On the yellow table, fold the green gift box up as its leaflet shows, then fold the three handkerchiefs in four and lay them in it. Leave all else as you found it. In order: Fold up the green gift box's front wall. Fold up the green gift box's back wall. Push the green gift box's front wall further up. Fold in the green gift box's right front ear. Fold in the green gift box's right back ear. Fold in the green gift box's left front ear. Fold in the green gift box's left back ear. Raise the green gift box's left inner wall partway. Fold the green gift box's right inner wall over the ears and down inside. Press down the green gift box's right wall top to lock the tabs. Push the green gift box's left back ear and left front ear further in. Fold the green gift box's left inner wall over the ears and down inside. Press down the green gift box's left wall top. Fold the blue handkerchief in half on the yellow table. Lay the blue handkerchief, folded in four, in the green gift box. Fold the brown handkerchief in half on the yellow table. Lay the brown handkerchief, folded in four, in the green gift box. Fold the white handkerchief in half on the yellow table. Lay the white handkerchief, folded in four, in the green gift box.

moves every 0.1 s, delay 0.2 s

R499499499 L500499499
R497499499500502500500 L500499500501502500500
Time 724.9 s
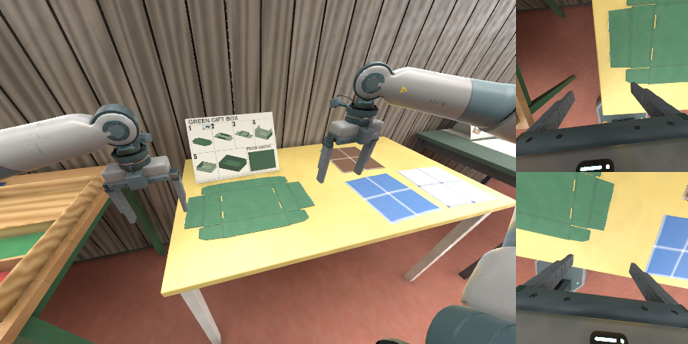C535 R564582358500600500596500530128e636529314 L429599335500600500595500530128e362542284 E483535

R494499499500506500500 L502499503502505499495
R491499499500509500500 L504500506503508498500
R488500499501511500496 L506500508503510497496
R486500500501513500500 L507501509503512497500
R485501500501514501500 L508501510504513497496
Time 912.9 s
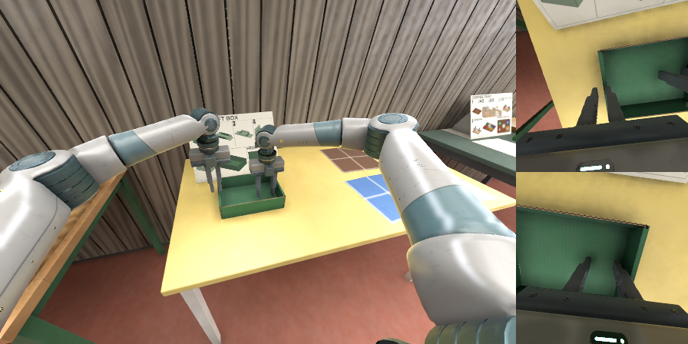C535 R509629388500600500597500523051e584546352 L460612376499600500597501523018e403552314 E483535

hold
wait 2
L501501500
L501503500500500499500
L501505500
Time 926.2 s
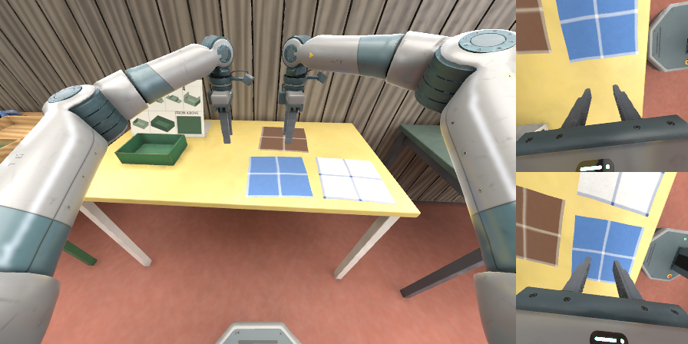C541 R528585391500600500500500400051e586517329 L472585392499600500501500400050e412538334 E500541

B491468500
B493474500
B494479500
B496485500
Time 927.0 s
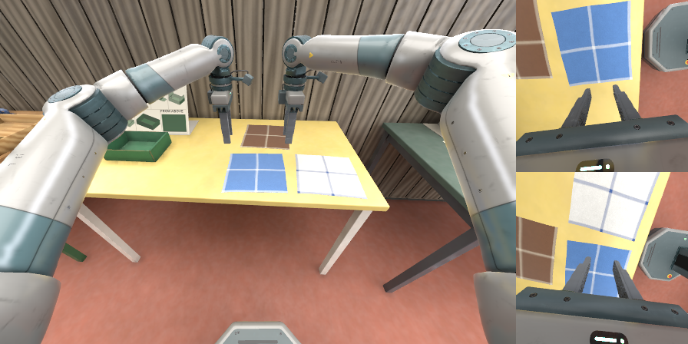C541 R528585391500600500500500400051e586517329 L472585392499600500501500400050e412538334 E500541

hold
hold
hold
hold
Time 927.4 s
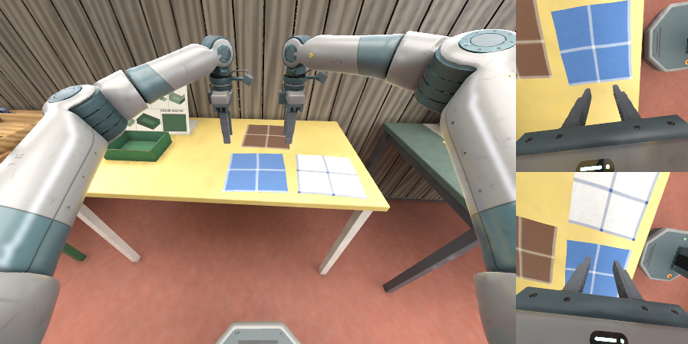C541 R528585391500600500500500400051e586517328 L473585392500600500501500400050e413538334 E500541

hold
R498506500 L500506500
R496513500 L500514501
R494522501 L500522502
R493527502 L500526503500501500500
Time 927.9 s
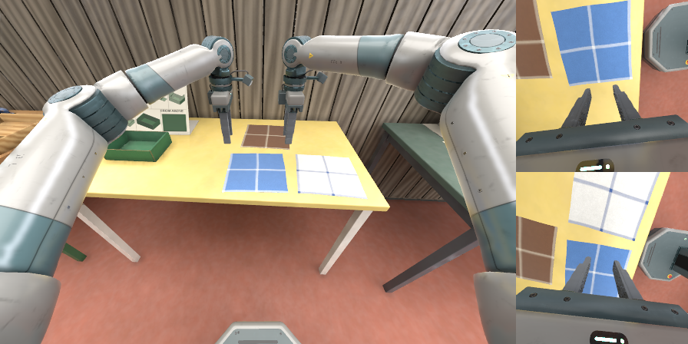C541 R528587391500600500499500400051e586518329 L473587392500600500501500400050e413539334 E500541

R492530502500501500500 L500530503
R492532502 L501533503
R493535501 L501535502500501500500
R493536501 L501537502
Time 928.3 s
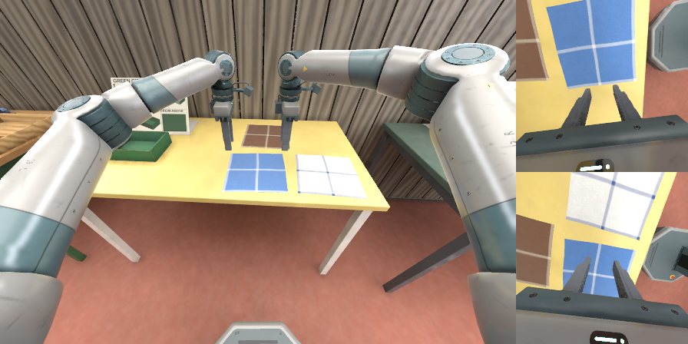C541 R525596392500600499499499400051e584523331 L473596393500600500500500400050e413544335 E500541

R495537501501501500500 L501537502500501500500
R496537501 L500537501e501521501
R498537500 L500536500e499520500
R498536499 L500535499e500518500
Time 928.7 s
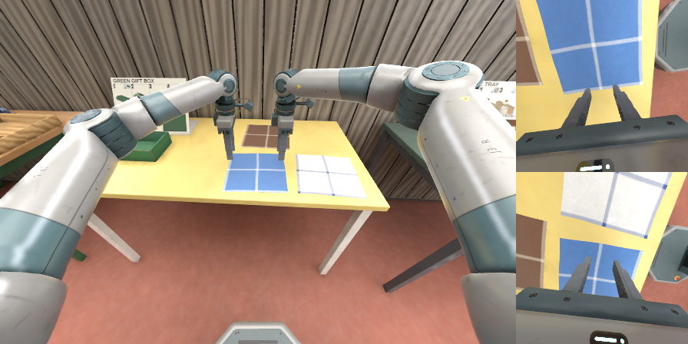C541 R523608393500600500498500400051e583530333 L473608394500600500499500400050e413552335 E500541

R499534499 L500534499500501499500
R499532499 L500532499
R500528499e494516505 L500528499
R500524499 L500524499
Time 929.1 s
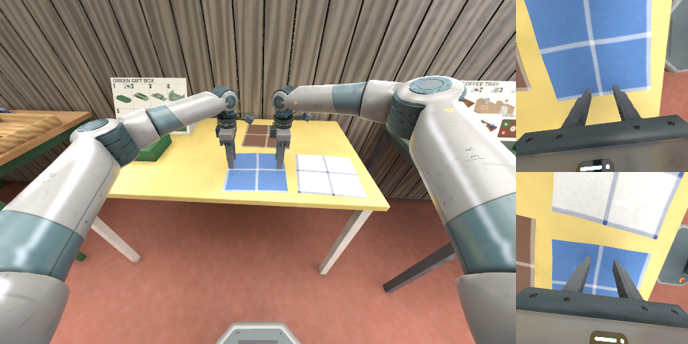C541 R523619393500600500498500400051e583536334 L473619394500600500498500400050e412557335 E500541

R500515499 L500515499
hold
L500502499
hold
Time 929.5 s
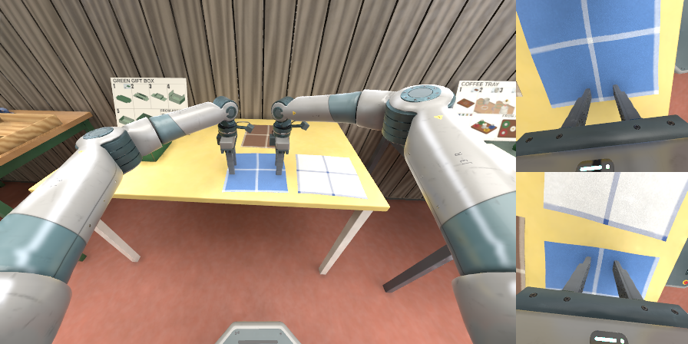C541 R523626393500600500498500400051e583538335 L473626394500600500498500400050e411561335 E500541

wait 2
R501500498 L500500499
R501501498 L500501499
R500502499 L500502499
R500503499 L500503499
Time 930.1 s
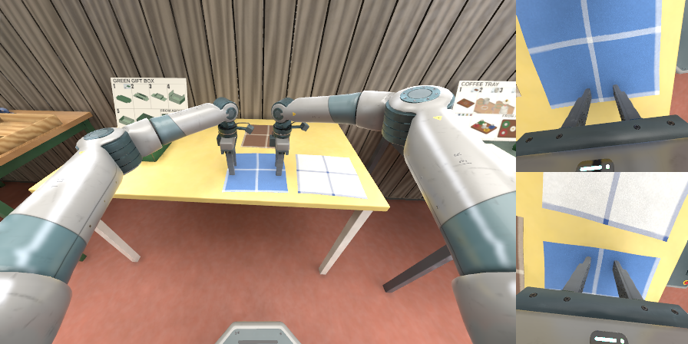C541 R523627393500600500498500400051e583539335 L473627394500600500498500400050e411561335 E500541

R500503499 L501503499
R500504499
hold
R500503499
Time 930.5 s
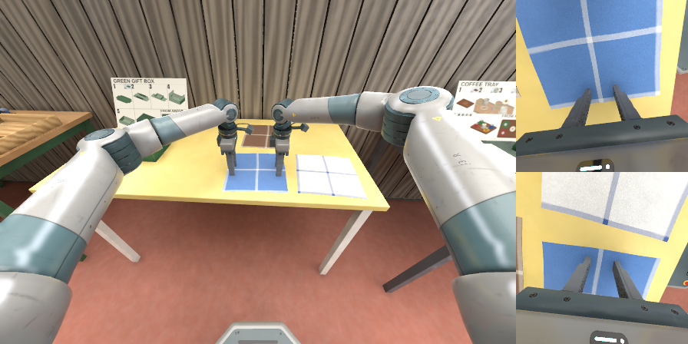C541 R523627393500600500498500400051e583539336 L473627395500600500498500400050e412561335 E500541

R500503499500500500494 L500503499500500500495
hold
R500502499
L500502499
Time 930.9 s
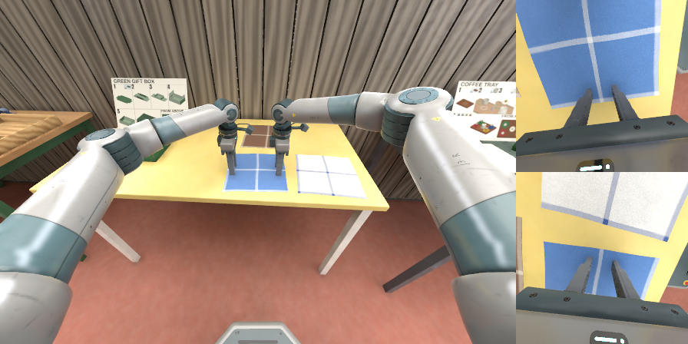C541 R523627394500600500498500400045e583539336 L473627395500600500498500400045e412561336 E500541

R500502499500500500495 L500502499500500500495
hold
hold
hold
R500502499500500500495 L500502499500500500494
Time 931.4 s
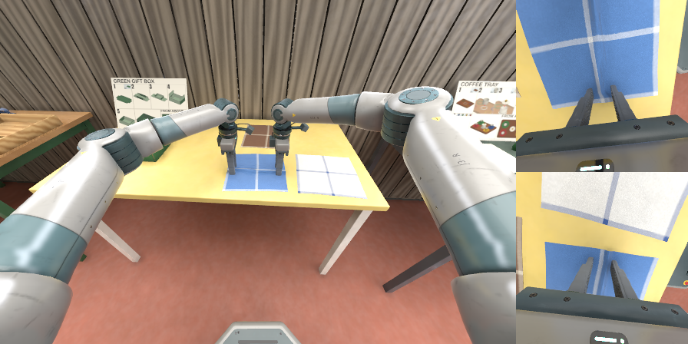C541 R523627393500600500498500400040e583539336 L473627395500600500498500400040e412561335 E500541

hold
hold
hold
R500503499500500500494 L500502499500500500495
hold
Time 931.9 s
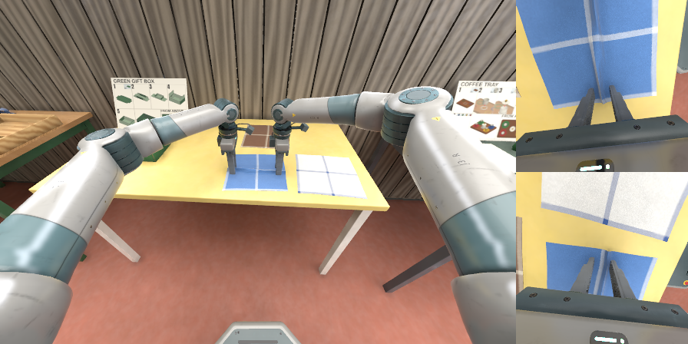C541 R523627393500600500498500400035e582539336 L473627395500600500498500400034e412561335 E500541

R500502499
hold
R500502499500500500495 L500502499500500500495
hold
R500503499
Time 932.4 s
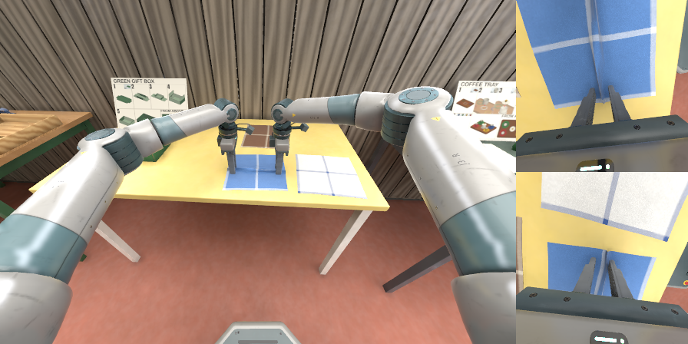C541 R523627393500600500498500400024e582539336 L473627395500600500498500400024e412561335 E500541

hold
R500502499500500500495 L500502499500500500495
hold
hold
hold
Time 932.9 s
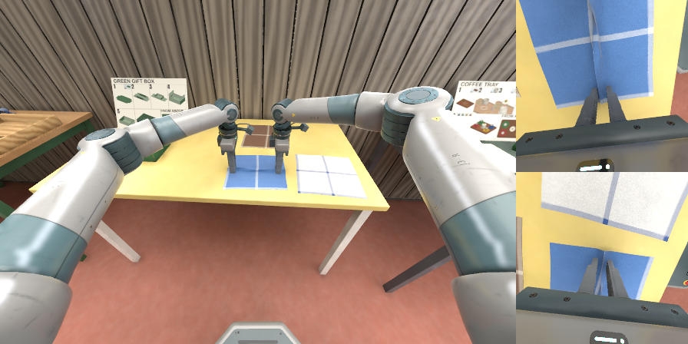C541 R523627393500600500498500400020e582539336 L473627395500600500498500400020e412561335 E500541

R500503499500500500495 L500502499500500500495
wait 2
R501502499
R501502499500500500495 L500502499500500500495
hold
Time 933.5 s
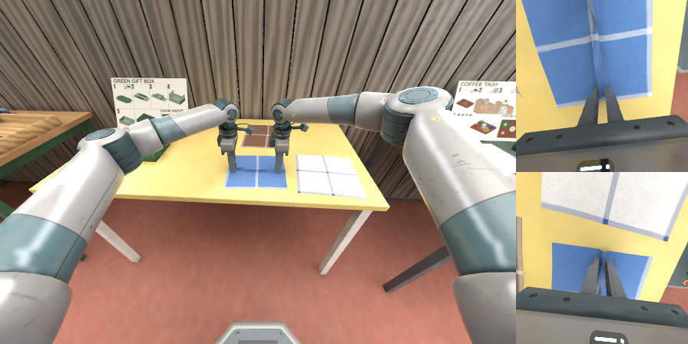C541 R523627393500600500498500400015e582539336 L473627395500600500498500400015e412561336 E500541

hold
hold
R500503499500500500497 L500503499500500500497
R500503499500500500497 L500502499500500500497
hold
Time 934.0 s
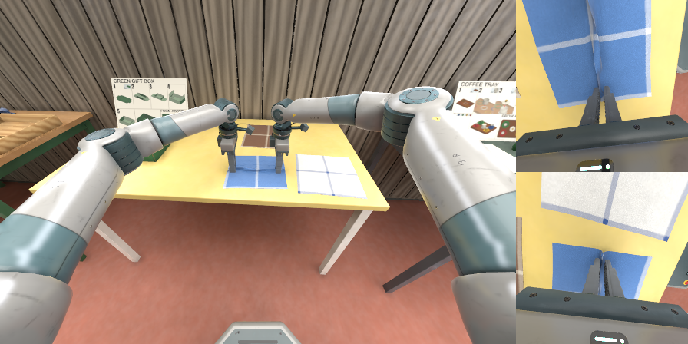C541 R523627393500600500498500400006e583539336 L473627395500600500498500400006e412561335 E500541

hold
R501502499500500500495 L500503499500500500495
hold
L500502499
R501503500
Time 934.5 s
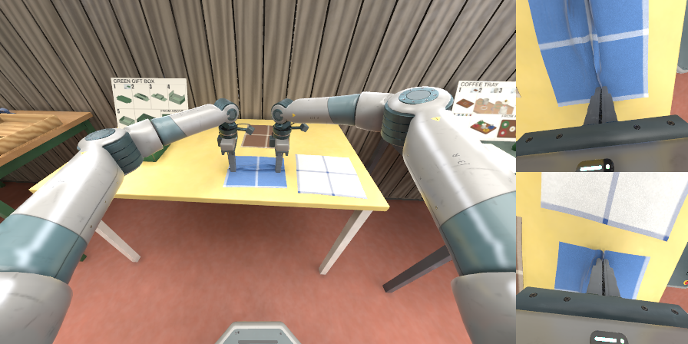C541 R523627393500600500498500400002e583539336 L473627395500600500498500400002e412561336 E500541

hold
hold
R501502499
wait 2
R501498500 L500498499
R501493500 L500493499
R501487500 L500487499
R501481499 L500481499
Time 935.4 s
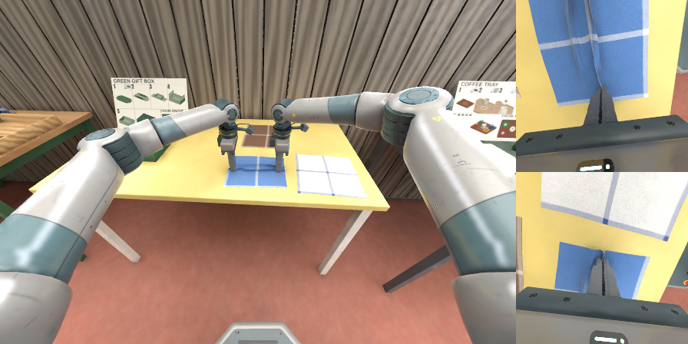C541 R523627393500600500498500400002e583539335 L473627395500600500498500400002e412561335 E500541

R500478498 L500478498
R500477498 L499477499
R500476499 L500476499
R500474499 L500475500
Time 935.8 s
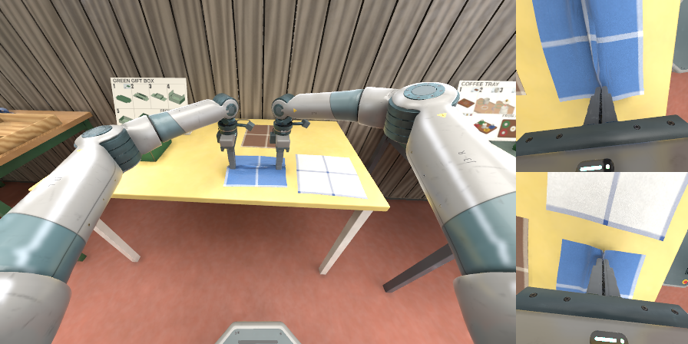C541 R523622393500600500498500400002e583536335 L473621394500600500498500400002e412558335 E500541

R501474499 L500474499
R501473499 L500473499500499500500
R501473499 L500473499
R500474499 L500473499
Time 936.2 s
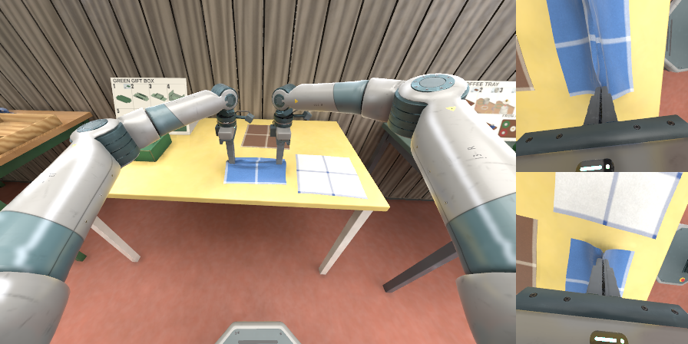C541 R523614393500600500498500400002e583532334 L473614394500600500498500400002e412554335 E500541

R500475499499499500500 L500475499
R500475499 L500475499e506485501
R500476499 L499477499e507485502
R501479499 L500478499
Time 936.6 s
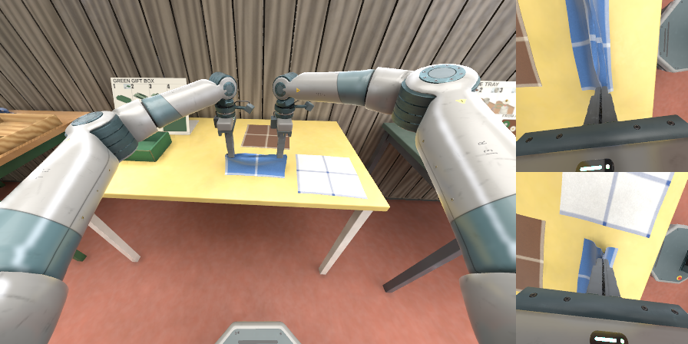C541 R523605393500600500498500400002e583528333 L473605395500600500498500400002e413550335 E500541

R500481499 L500480499
R501483499 L500483499
R500488499 L500489498499500500500
hold
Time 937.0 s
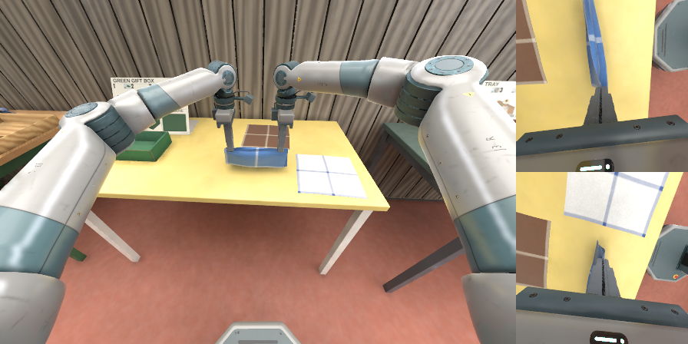C541 R523599393500600499498499400002e582525332 L473599395500600500498500400002e413545335 E500541

L500497499
hold
hold
hold
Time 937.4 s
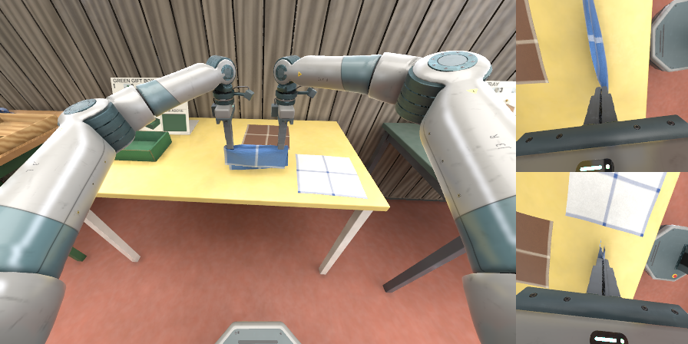C541 R523597393500600499498499400002e582524332 L473597395500600499498499400002e414545335 E500541

hold
hold
hold
hold
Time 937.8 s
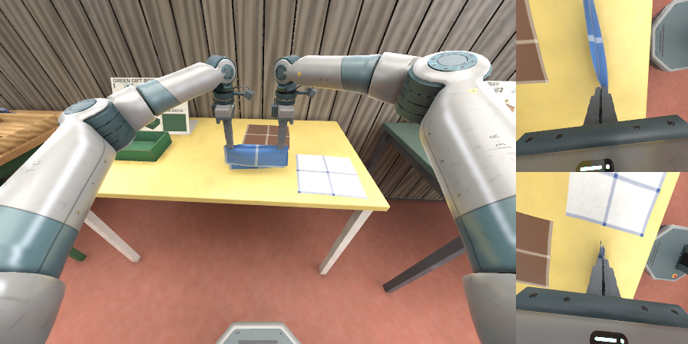C541 R523597393500600499498499400002e582524332 L473597395500600499498499400002e414544335 E500541

hold
hold
hold
hold
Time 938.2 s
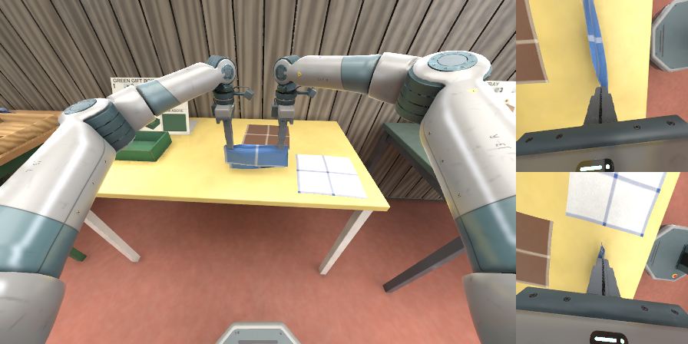C541 R523597393500600499498499400002e582524332 L473597395500600499498499400002e414545335 E500541

hold
hold
hold
hold
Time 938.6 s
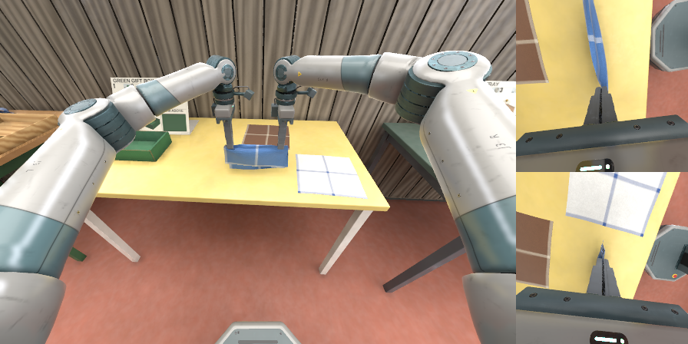C541 R523597393500600499498499400002e582524332 L473597395500600499498499400002e414545335 E500541

R501499494 L499499494
R501499490 L499499490
R501498486501500500500 L499499486
R500498484e507494497 L500498484
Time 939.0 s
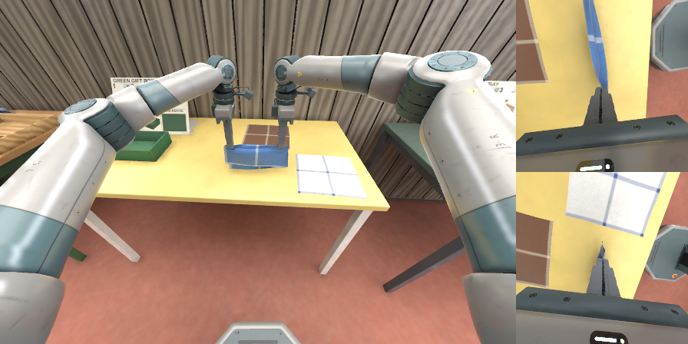C541 R523597393500600499498499400002e583524332 L473597394500600499498499400002e413545335 E500541

R501498483 L500499483501500500500
R501499482 L500499482
R501500482 L500499482
R500500481 L500499481
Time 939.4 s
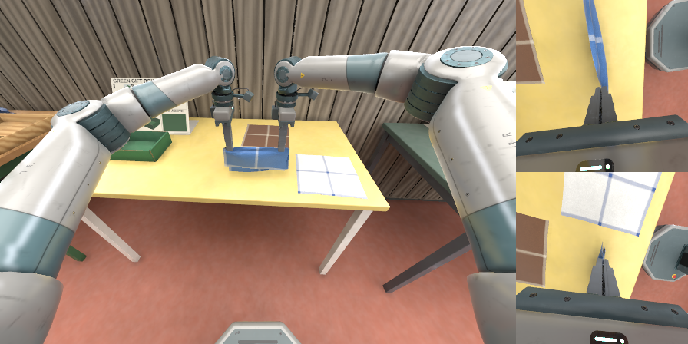C541 R523597388500600500498500400002e587522330 L473597389500600500498500400002e409545334 E500541

R500501481 L500501481
R500503480 L500503480
R500507484 L500507484
R501511489 L500511489
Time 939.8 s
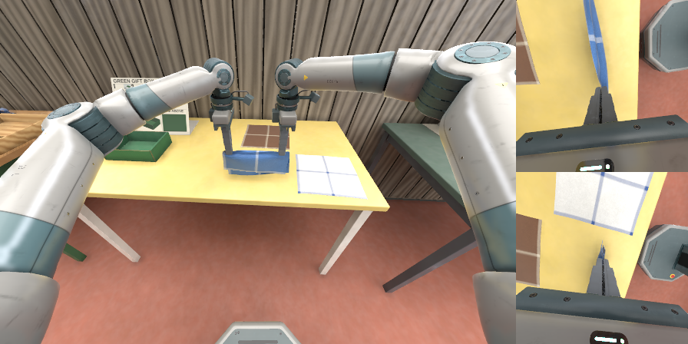C541 R523597382500600500498500400002e590521329 L473597384500600501498501400002e405546333 E500541

R501514498 L500515498
R501516506 L500516506
R500517513 L500517513500501500500
R500517517 L500517517
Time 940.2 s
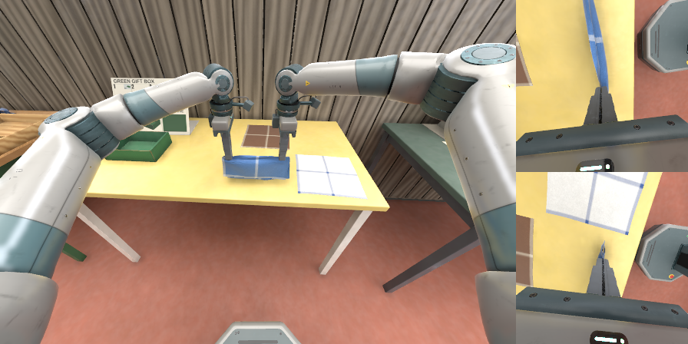C541 R523601380500600500498500400002e591523329 L473601381500600500498500400002e404549333 E500541

R500516518 L499517518
R500516517 L499516517
R500516517 L499515517
R500516517 L500515517e514505505
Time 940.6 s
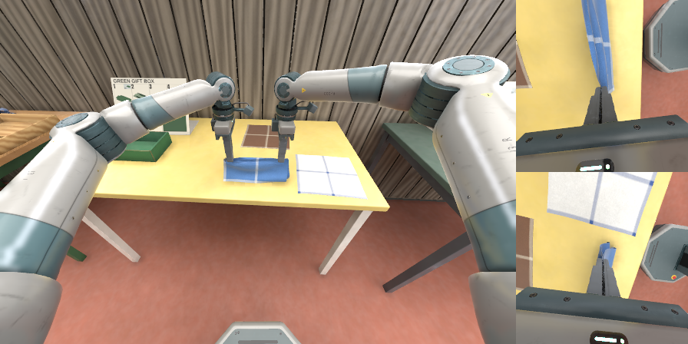C541 R523607385500600499498499400002e588527331 L473607386500600500498500400002e407552334 E500541

R500516517 L500516517
R500515517 L500515517
R500515516 L500515517
R501514516 L500514517
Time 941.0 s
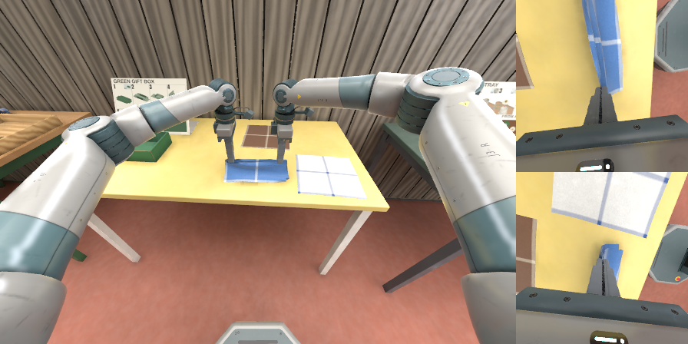C541 R523613391500600500498500400002e584532334 L473613392500600500498500400002e411555335 E500541

R501513517 L500513516
R501513517501501499500 L500513516
R500513516 L500513516
R500512516 L500513515
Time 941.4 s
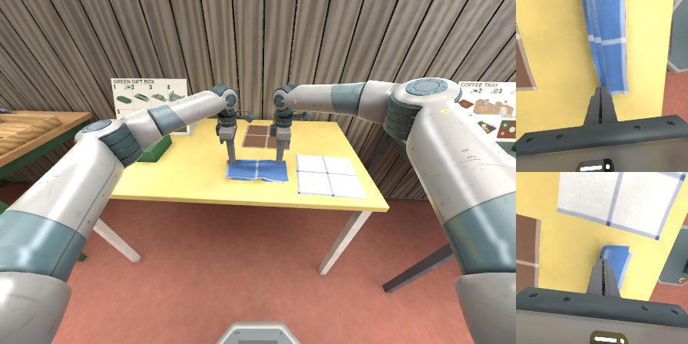C541 R523618397500600500498500400002e580537335 L473618398500600500497500400002e415557336 E500541

R500512515 L499511515
R500511514 L499510515
R501509514 L500509514
R500509513 L500509514
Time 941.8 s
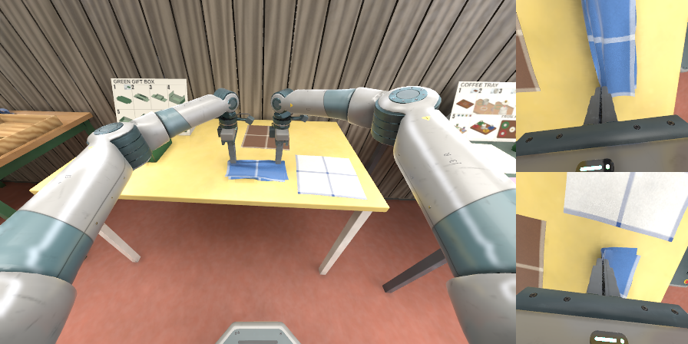C541 R523622402500600500497500400002e576541337 L473622403500600500498500400002e420559337 E500541

R500507513 L500507513
R500506513 L500506512
R500505512 L499505512
R500504510 L500504511
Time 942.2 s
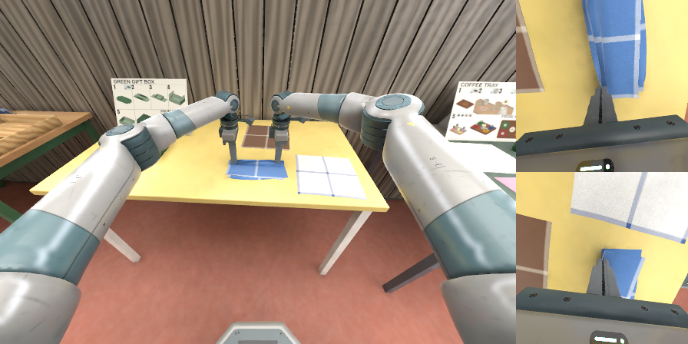C541 R523625407500600500498500400002e571544338 L473625408500600500497500400002e425560338 E500541

R501502507
hold
hold
R500499499 L499499499
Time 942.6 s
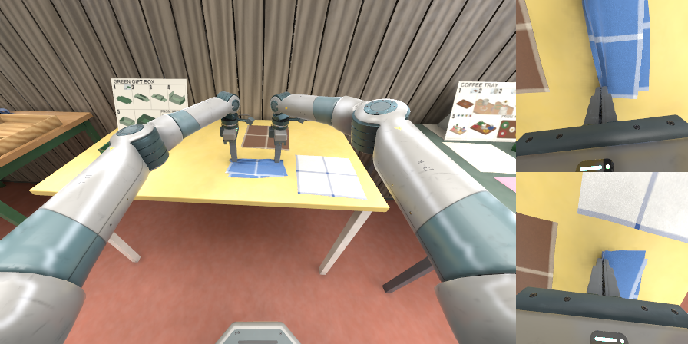C541 R523627410500600500497500400002e568546338 L473627411500600500498500400002e428560338 E500541

hold
hold
hold
R501499498500500500510 L500499498500500500510
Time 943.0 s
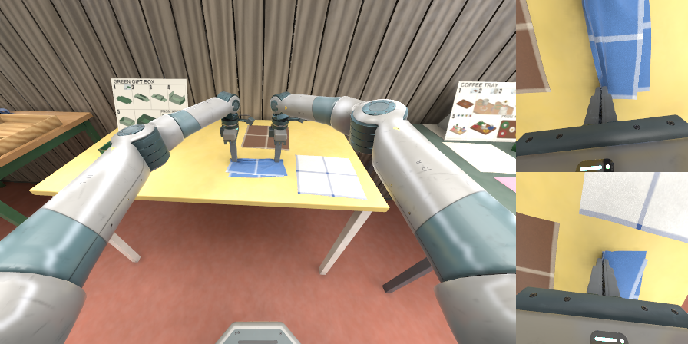C541 R523627411500600500498500400002e568546338 L473627412500600500498500400002e428560338 E500541

hold
hold
hold
R500499499500500500512 L500498499500500500512
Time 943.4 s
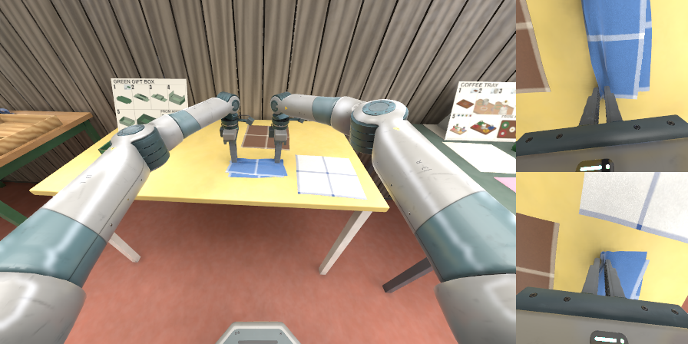C541 R523627410501600500498500400012e568546338 L473627412500600500498500400012e428560338 E500541

R500499500 L500498500
R500499501500500500510 L500498501500500500510
R500498502 L500498502
R500496503500500500506 L500496503500500500506
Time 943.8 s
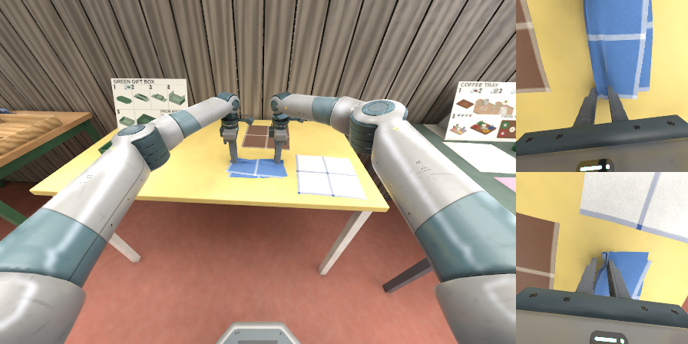C541 R523627411500600500498500400034e567547338 L473627412500600500498500400034e429560338 E500541

R500490503 L500490503
R500482502 L500482502
R500472497 L501472497
R500464491 L500464492
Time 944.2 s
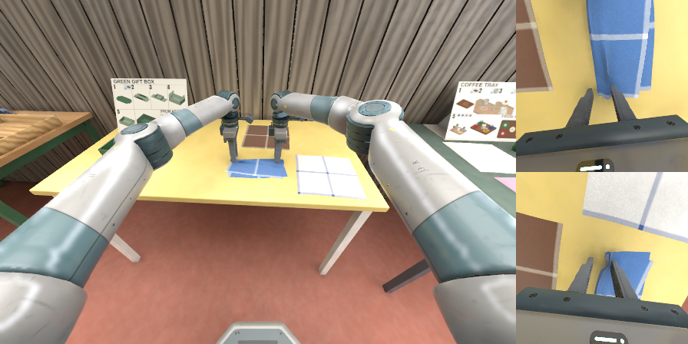C542 R523625412500600500498500400040e565546338 L473624413501600500498500400040e431559338 E500541

R501460485 L500460485
R500460480 L500460480e485481498
R501464480e514476494 L500465479e485481496
R500471481 L500471481
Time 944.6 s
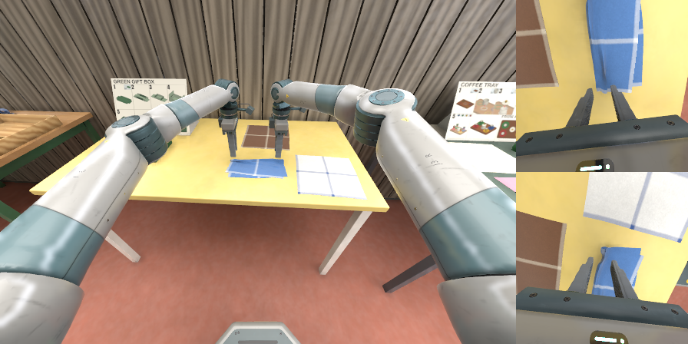C541 R523613409501600500497500400040e570538337 L473613410500600500498500400040e427553338 E500541

R501480487 L499480487
L500490492500500500500
hold
hold
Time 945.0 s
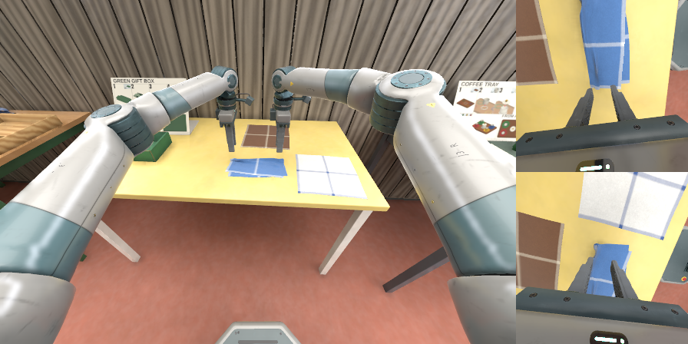C541 R523605405501600500498501400040e574531336 L473605406500600501498501400040e422548337 E500541

R500499498
hold
hold
L496502495500500500494
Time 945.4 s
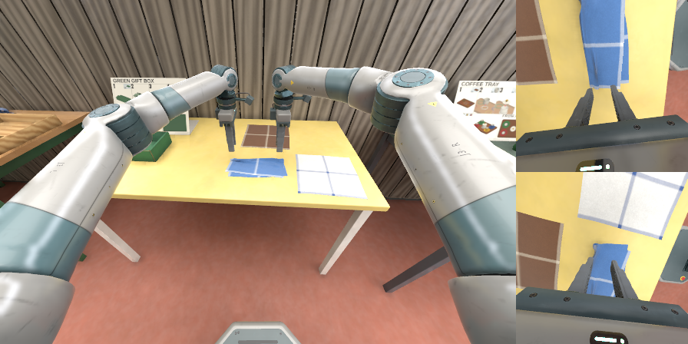C541 R523605404501600500498500400040e574531335 L473605406500600501498501400040e422548337 E500541

L492505490500500500485
L488510486
L486512484500500500475
L485515484
